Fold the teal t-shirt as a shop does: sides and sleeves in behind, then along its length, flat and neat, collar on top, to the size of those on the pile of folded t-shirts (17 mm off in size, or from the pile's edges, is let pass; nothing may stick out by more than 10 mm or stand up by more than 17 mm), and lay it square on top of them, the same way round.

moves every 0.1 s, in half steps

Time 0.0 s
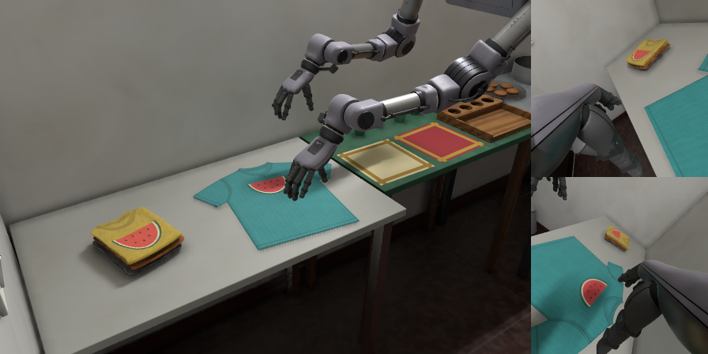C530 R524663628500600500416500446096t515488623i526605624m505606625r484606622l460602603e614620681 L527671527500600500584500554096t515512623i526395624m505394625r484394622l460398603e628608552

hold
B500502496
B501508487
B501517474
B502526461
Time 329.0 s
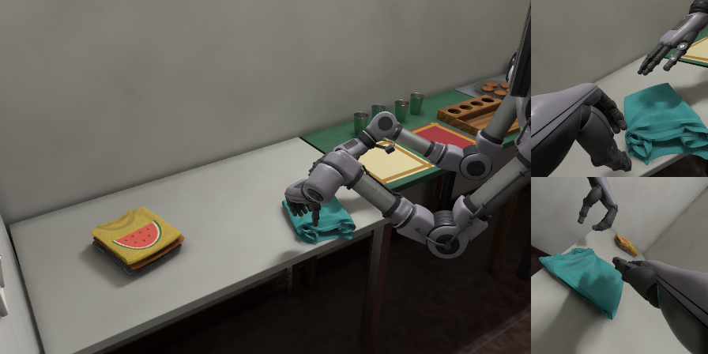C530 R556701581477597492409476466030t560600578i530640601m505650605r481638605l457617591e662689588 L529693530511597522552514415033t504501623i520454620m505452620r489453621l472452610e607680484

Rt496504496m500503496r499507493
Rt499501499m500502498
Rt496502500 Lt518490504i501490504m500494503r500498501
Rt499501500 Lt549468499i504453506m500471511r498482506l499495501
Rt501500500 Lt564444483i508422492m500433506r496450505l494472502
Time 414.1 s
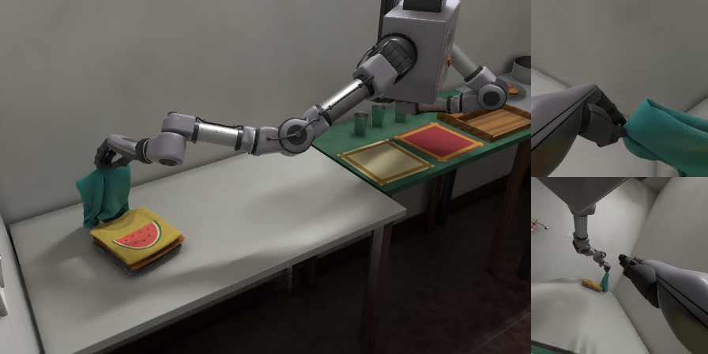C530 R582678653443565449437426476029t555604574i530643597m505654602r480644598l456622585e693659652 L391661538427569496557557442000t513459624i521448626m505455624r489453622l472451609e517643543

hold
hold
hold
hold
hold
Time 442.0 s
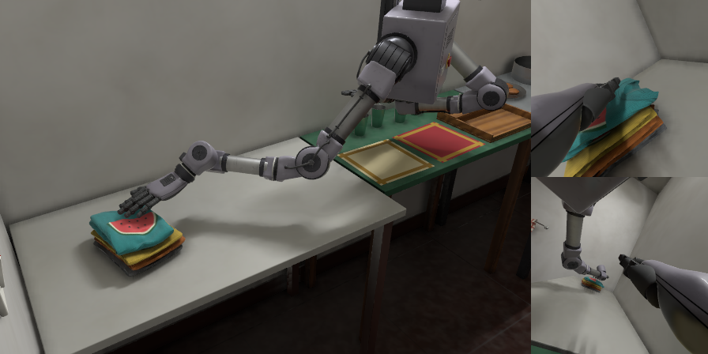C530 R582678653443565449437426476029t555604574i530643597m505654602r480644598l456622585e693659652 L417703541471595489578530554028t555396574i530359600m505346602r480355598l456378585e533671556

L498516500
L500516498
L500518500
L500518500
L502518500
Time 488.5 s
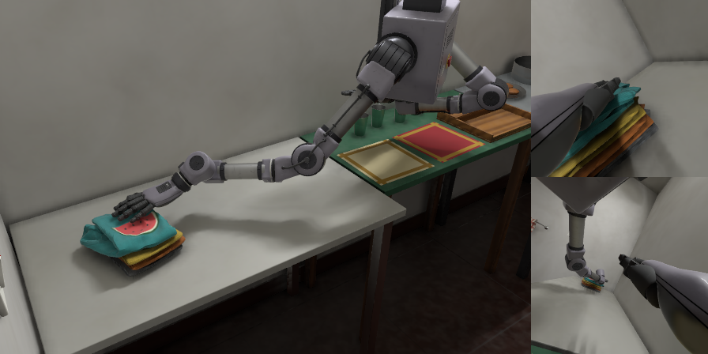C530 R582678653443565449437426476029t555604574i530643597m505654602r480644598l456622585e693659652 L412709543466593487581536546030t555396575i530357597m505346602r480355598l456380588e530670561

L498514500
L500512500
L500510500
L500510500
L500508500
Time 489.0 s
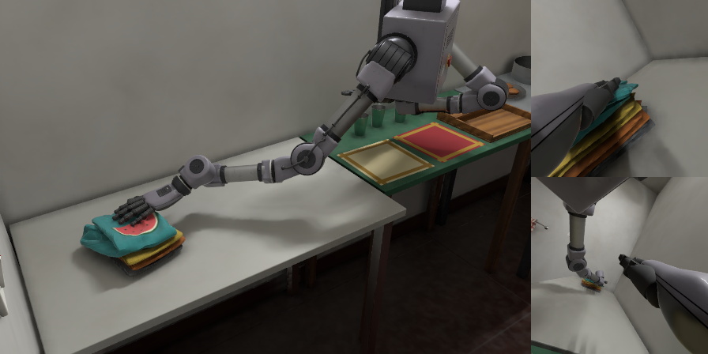C530 R582678653443565449437426476029t555604574i530643597m505654602r480644598l456622585e693659652 L412712543466593487581536546030t555396575i530357597m505346601r480355598l456380588e529670562

L500506498
L500502496
L500500494
L500500494l499498497
L498502494
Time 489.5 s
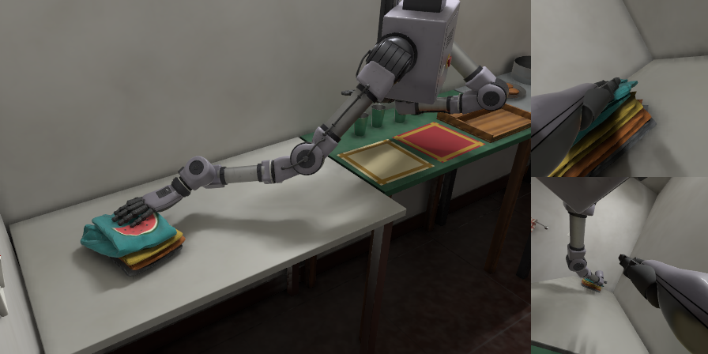C530 R582678653443565449437426476029t555604574i530643597m505654602r480644598l456622585e693659652 L412713542466593487581536546030t555396575i530357597m505346601r480355597l456380588e529670562

L498500494
L498500494
L497500492
L497500492
L498500494
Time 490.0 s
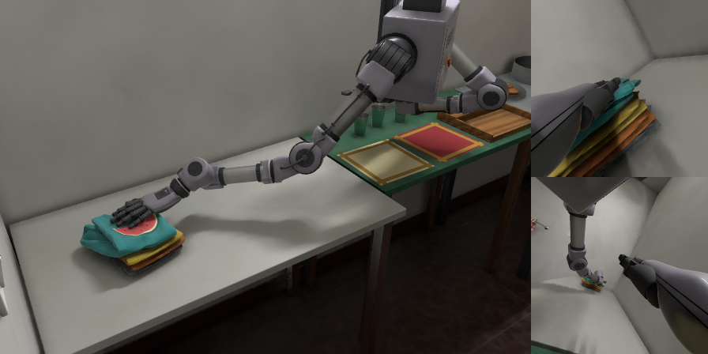C530 R582678653443565449437426476029t555604574i530643597m505654602r480644598l456622585e693659652 L411713540466593487581536546030t555396575i530357597m505346601r480355597l456380588e528669562

L498502496
L498502496
L500500494
hold
L500500498
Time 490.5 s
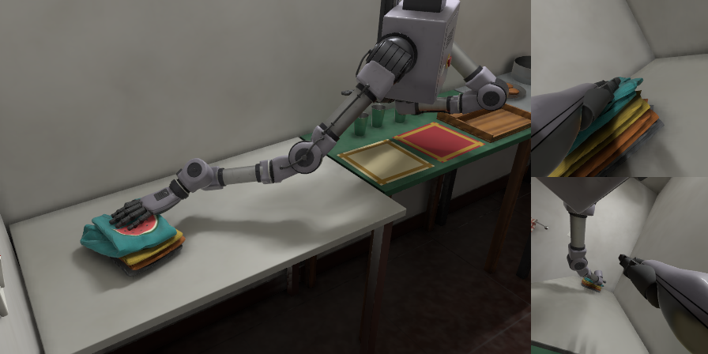C530 R582678653443565449437426476029t555604574i530643597m505654602r480644598l456622585e693659652 L411713539466593487581536546030t555396575i530357597m505346601r480355597l456380588e528669562

hold
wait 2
L500500498
L500500496
L498500494
L498502494
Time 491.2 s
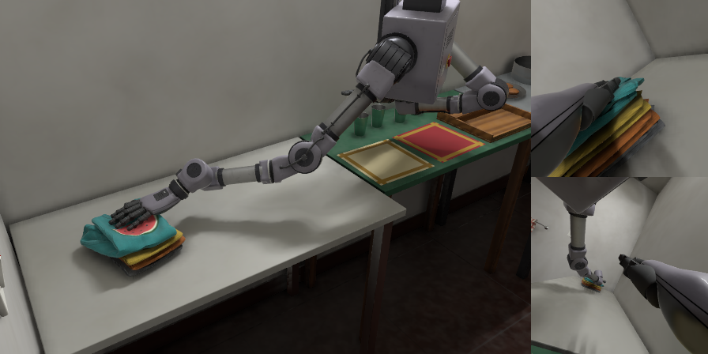C530 R582678653443565449437426476029t555604574i530643597m505654602r480644598l456622585e693659652 L410713538466593487581536546030t555396575i530357597m505346601r480355597l456380588e528668562

L500500494
L499500492
L499502492
L499500492
L499500492
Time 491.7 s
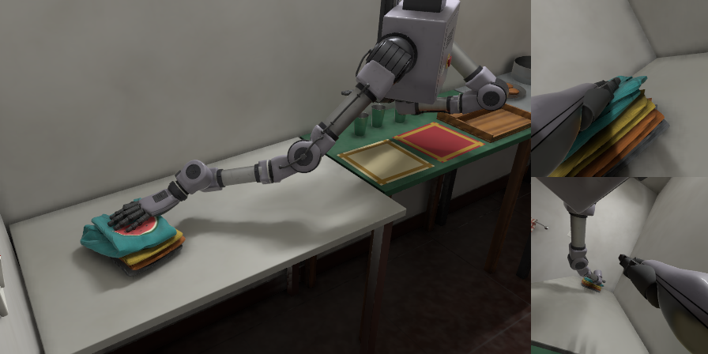C530 R582678653443565449437426476029t555604574i530643597m505654602r480644598l456622585e693659652 L410713537466593487581536546030t555396575i530357597m505346601r480355597l456380588e527668561

L499500492l499497496
L499500492l499498497
L500500494
L500502494
hold
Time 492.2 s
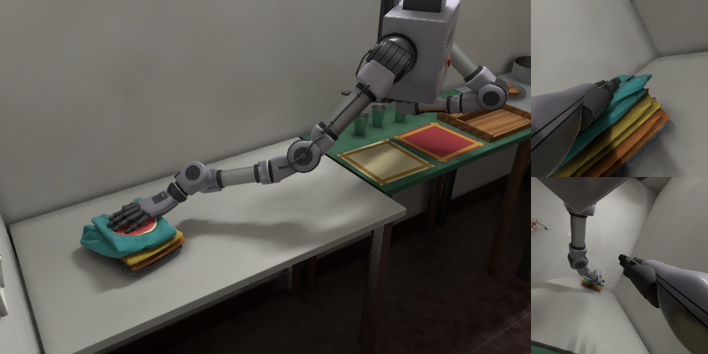C530 R582678653443565449437426476029t555604574i530643597m505654602r480644598l456622585e693659652 L410713535466593487581536546030t555396575i530357597m505346601r480355597l456380588e527667561

hold
L500500498l499497496
hold
Ll499497495
Ll500498497
Ll500500499
L498500500
L496500498l500500499
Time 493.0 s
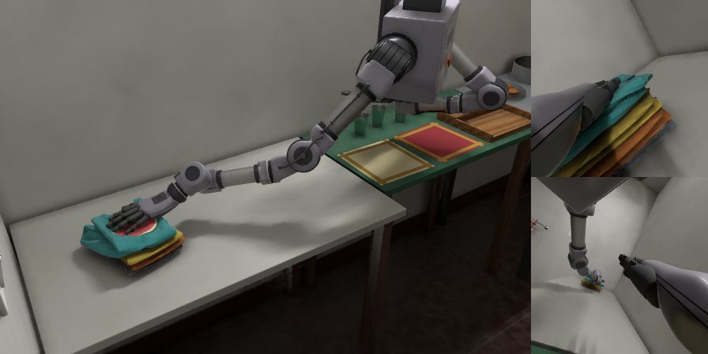C530 R582678653443565449437426476029t555604574i530643597m505654602r480644598l456622585e693659652 L410713534466593487581536546030t555396575i530357597m505346601r480355597l456380588e526667561

L496500496l500499499
L496500496
L496500496l500498497
L494500496l499497496
L494500494l499498495
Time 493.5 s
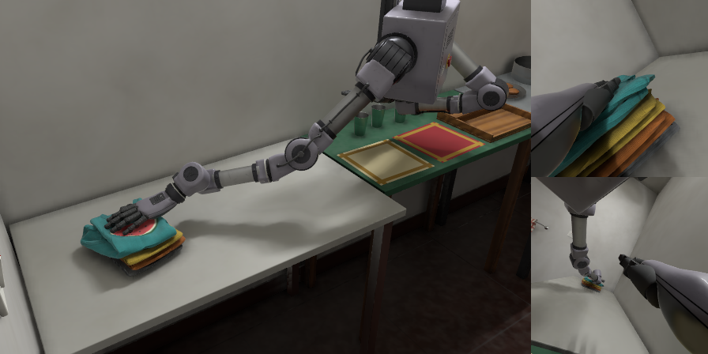C530 R582678653443565449437426476029t555604574i530643597m505654602r480644598l456622585e693659652 L408713534466593487581536546030t555396575i530357597m505346601r480355597l456380588e525666561

L496500494
L496500494l500498496
L494502494l500499500
L494500494r500501500
L496500496l500501502
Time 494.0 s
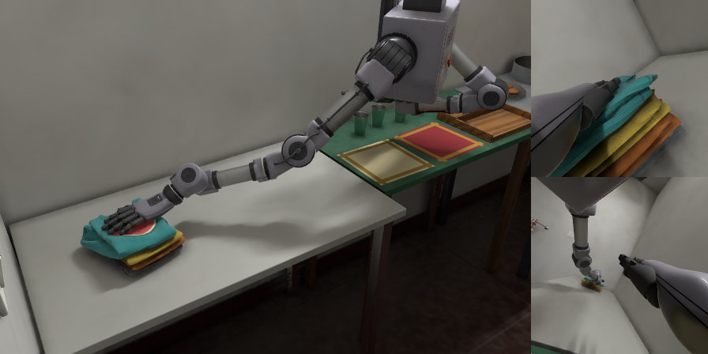C530 R582678653443565449437426476029t555604574i530643597m505654602r480644598l456622585e693659652 L407713532466593487581536546030t555396575i530357597m505346601r480355598l455377584e522664562

L496500496
L496502496l500501501
L496500496
hold
Lr500500501
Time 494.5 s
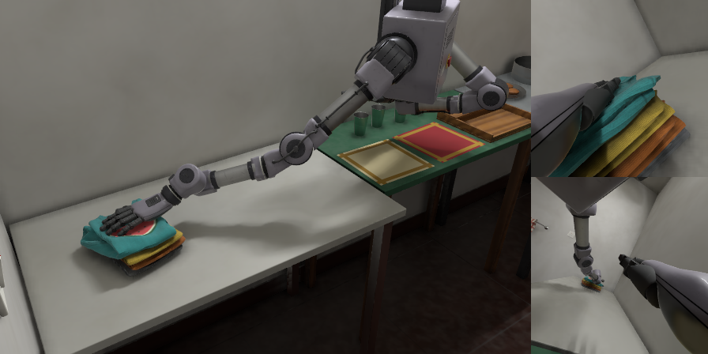C530 R582678653443565449437426476029t555604574i530643597m505654602r480644598l456622585e693659652 L406713531466593487581536546030t555396575i530357597m505346601r480356597l456378585e521662563

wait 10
Lr500499500
hold
hold
hold
hold
hold
L500488500
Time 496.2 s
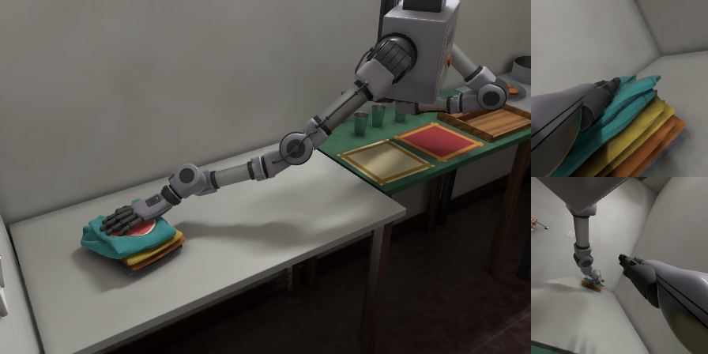C530 R582678653443565449437426476029t555604574i530643597m505654602r480644598l456622585e693659652 L406713531466593487581536546030t555396575i530357597m505346601r480355597l456378585e521662563

L500476500r500501500
L500470500
L502468500
L502466502500502496500
L504464500500504494500
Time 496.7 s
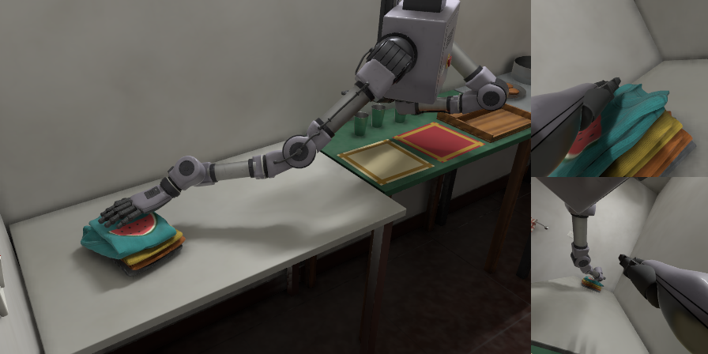C530 R582678653443565449437426476029t555604574i530643597m505654602r480644598l456622585e693659652 L406705531466593487581535546030t555396575i530357597m505346601r480356597l456378585e523663560

L504466496497504492500
L505466492497504490500
L507466489497504490500
L509464485497506488500
L513466483497506488500
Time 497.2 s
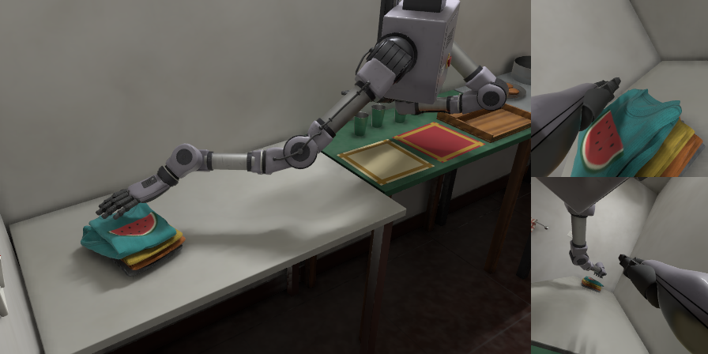C530 R582678653443565449437426476029t555604574i530643597m505654602r480644598l456622585e693659652 L408697529474596487586529542030t555396575i530357597m505346601r480356597l456378585e523661555

L513464481499504488500
L513466481499504488500
L513466481497506488500
L513466483495508488500
L513468483495510488500
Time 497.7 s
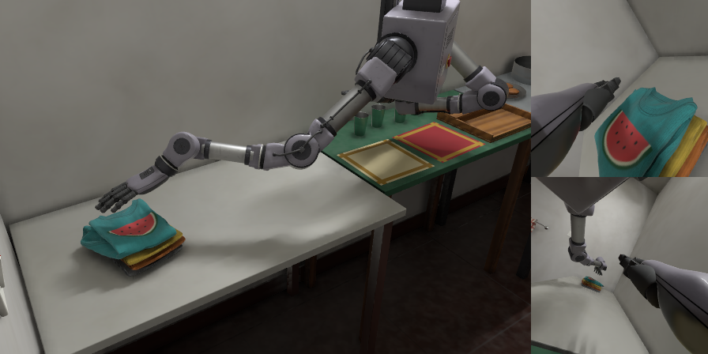C530 R582678653443565449437426476029t555604574i530643597m505654602r480644598l456622585e693659652 L412688524483597485591521537030t555396575i530357597m505346601r480356597l456378585e523657549

L511470483495512488500
L511468483495512488500
L511470483495512488500
L511472483495512488500
L511474485497512490500
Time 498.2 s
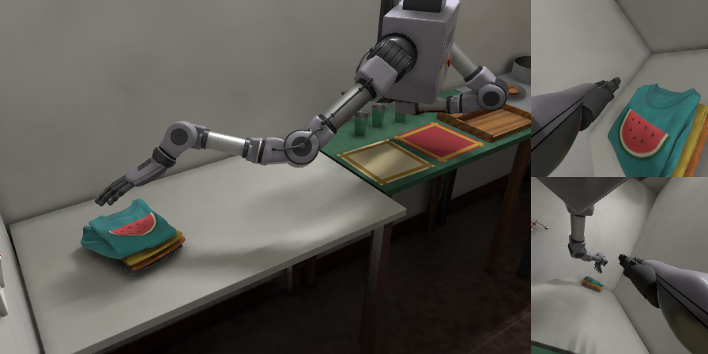C530 R582678653443565449437426476029t555604574i530643597m505654602r480644598l456622585e693659652 L416680520492598482596513526030t555396575i530357597m505346601r480356597l456378585e522653544

L511474487497510490500
L511476487495510490500
L509478487495510490500
L509480487495510492500
L509482487497510492500
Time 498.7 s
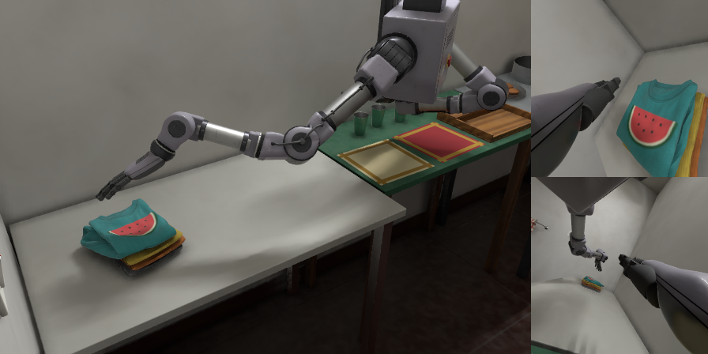C530 R582678653443565449437426476029t555604574i530643597m505654602r480644598l456622585e693659652 L418674517498598479599506516030t555396575i530357597m505346601r480356597l456378585e522649541

L509484487497508492500
L507486489498506494500
L504492496498504496500
hold
hold
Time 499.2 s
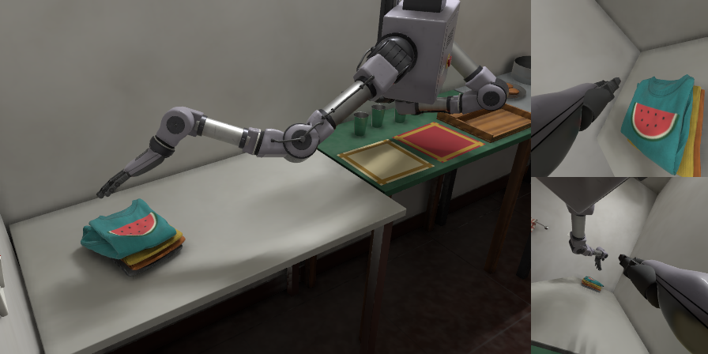C530 R582678653443565449437426476029t555604574i530643597m505654602r480644598l456622585e693659652 L420671515501597477599502511030t555396575i530357597m505346601r480356597l456378585e521646540

hold
Lt503502501i500502502m500501501
Lt519519511i499510510m500507507r500502503
Lt521548530i498519518m500518515r501510510l501503504
Lt500576544i497527521m500533520r502522518l502507508
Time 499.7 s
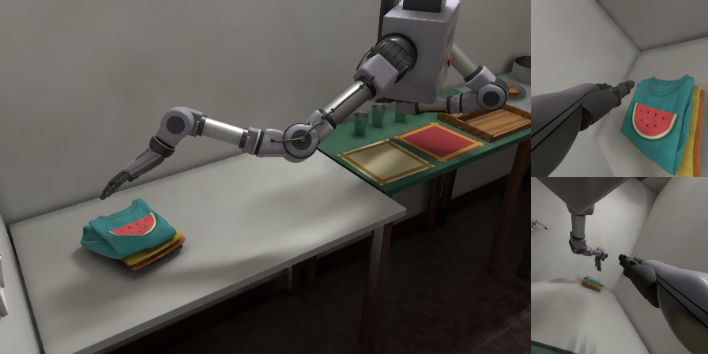C530 R582678653443565449437426476029t555604574i530643597m505654602r480644598l456622585e693659652 L420671515501597477599502511046t576425594i529370610m505359613r481362604l456379587e521646540

Lt457590540i497526517m500534516r503527518l503515514
Lt442571521i498519510m500525509l504516513
Lt459540505i499510505m500515503r502517507
Lt483519497l501506504
Lt491507498l501503502
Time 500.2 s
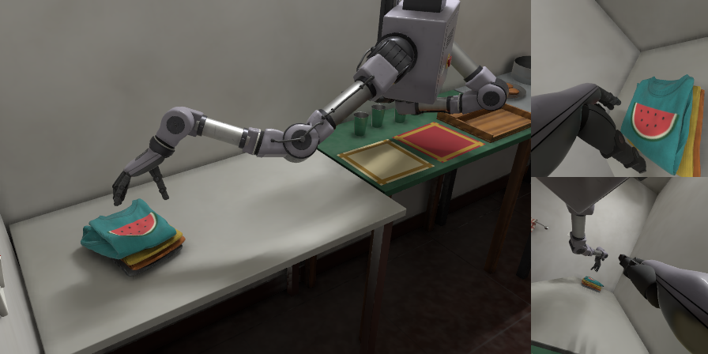C530 R582678653443565449437426476029t555604574i530643597m505654602r480644598l456622585e693659652 L420671515501597477599502511096t521510624i526395625m505393625r484392621l460397602e521646540

L500502496500502502500t493497500i500503501m500505500r501506501l501504502
L499504490500504504500t495491501i499505501m500508500r501508500l501505503
L501508484498506506500t498489501i499508501m500510500r501510500l501507504
L501510480498508506500t500490500i499509500m500510500r501510500l501506503
L501512480498510506500t500490500i500504498m500510500r501510500l501506503
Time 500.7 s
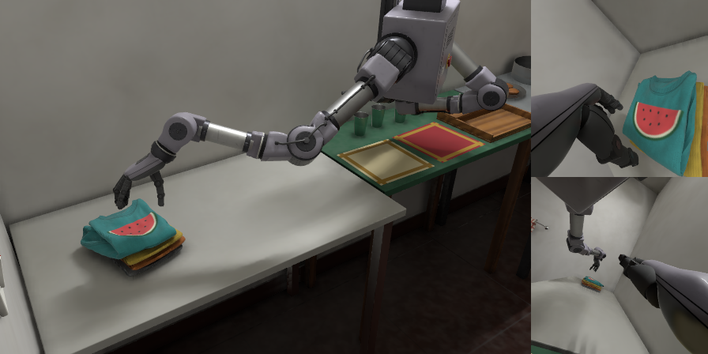C530 R582678653443565449437426476029t555604574i530643597m505654602r480644598l456622585e693659652 L420673511496597477600506506076t515498625i525408628m505405625r485405622l462406607e524646537

L499512478499510508500t500490500m500511500r501511500l501506502
L499512478499510510500t500489500i500502499m500511500r501511500l502508502
L499514478499512510500t500489500i499506500m500511500r501511500l502509501
L501514478499512510500t500492500i499510500m500510500r501510500l502508500
L501516478499512510500t500498500i499511500m500505500r500505500l502507499
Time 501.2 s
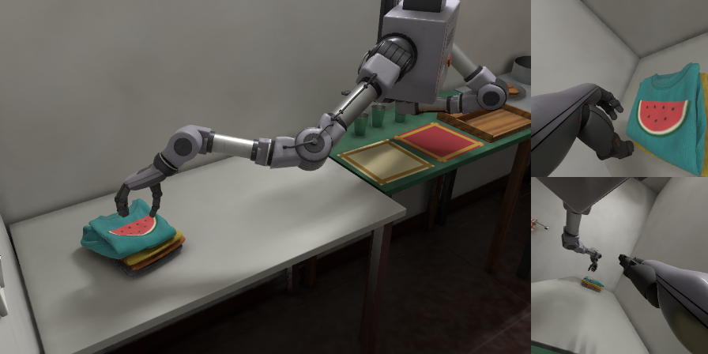C530 R582678653443565449437426476029t555604574i530643597m505654602r480644598l456622585e693659652 L419677506485596476599514496049t515483625i524416626m505422625r486422622l465420610e529646530

L499516480499512510500t500498500i499510500m500504500r500504500l500501499
L499518482499514510500i500504500l500502500
L499518482497514510500t500500499m500501500l500502500
L501518482497514512500t500493498i500504499m500503499
L501518486499514512500t500499500i500502500m500501500l500501500
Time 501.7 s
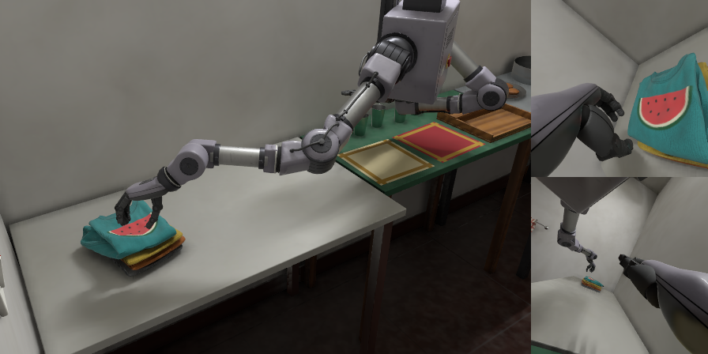C530 R582678653443565449437426476029t555604574i530643597m505654602r480644598l456622585e693659652 L419681501473593477596523483040t515480624i523425625m505426625r487425622l466423609e533645525

L501518488499514512500t500496500i500503500m500501500l500501500
L499520492499514512500t500503501i500499500m500499500
L500520494499514510500m500499500
L500520496499512510500i500499500
L498520496499508508500
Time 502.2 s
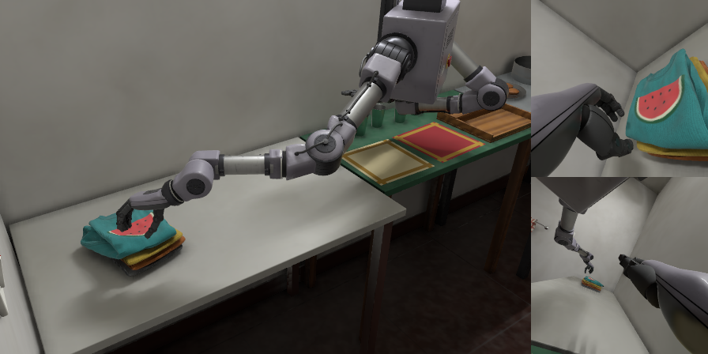C530 R582678653443565449437426476029t555604574i530643597m505654602r480644598l456622585e693659652 L418686499462590479591532472042t515482624i523424625m505425625r487425622l466424609e536644522

L500522498500506506500
L498522502502506506500
L500524500500508504500
L498522500500508504500
L500518500500506504500
